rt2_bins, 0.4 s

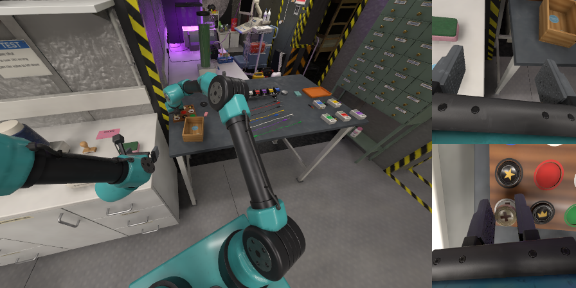R 829 -168 49, 42 0 -91, -1 -100 0, 29. L 496 50 149, 84 -36 -39, -39 -92 0, 94. Camera 39 -37 604, 59 -32 -75, -47 -88 0

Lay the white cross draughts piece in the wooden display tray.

0 128 128 125 128 128 128 190 128 128 128 128 128 128 0
